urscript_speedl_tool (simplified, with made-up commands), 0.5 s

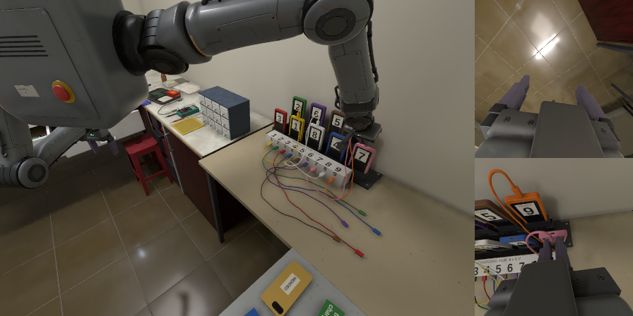R 436 458 652, 52 75 41, 66 -4 -75, 11. L -662 587 840, 0 100 0, 98 0 -19, 94. Base. Camera 672, -3 62 78, 100 5 0

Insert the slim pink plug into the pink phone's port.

right: speedl(in_tool([0.016, 0.000, 0.051, 0.00, 0.09, 0.10]), a=5)
right: rq_move(255)
left: speedl(in_tool([0.000, 0.000, 0.000, 0.00, 0.00, 0.00]), a=5)
left: rq_move(0)
set_base([0.000, 0.000, 0.000])
